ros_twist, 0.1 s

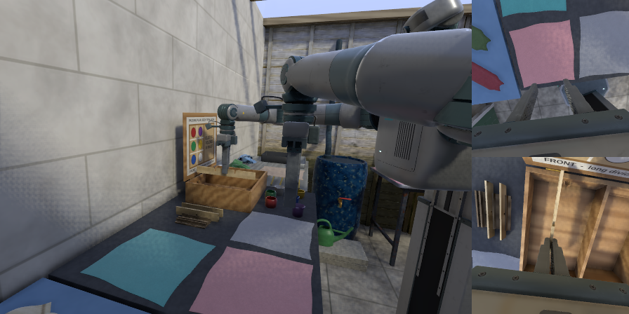R 665 -299 147, 0 1 -100, -26 -96 -1, 4. L 481 220 229, 0 0 -100, -27 -96 0, 59. Base. Camera 598 725 409, 2 -98 -19, -100 -3 4

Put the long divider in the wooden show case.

right_twist: {linear: {x: 0.004, y: -0.015, z: -0.061}, angular: {x: 0.00, y: 0.00, z: 0.00}}
right_gripper: {position: 0.000}
left_twist: {linear: {x: 0.000, y: 0.000, z: 0.000}, angular: {x: 0.00, y: 0.00, z: 0.00}}
left_gripper: {position: 0.059}
cmd_vel: {linear: {x: 0.000, y: 0.000}, angular: {z: 0.00}}
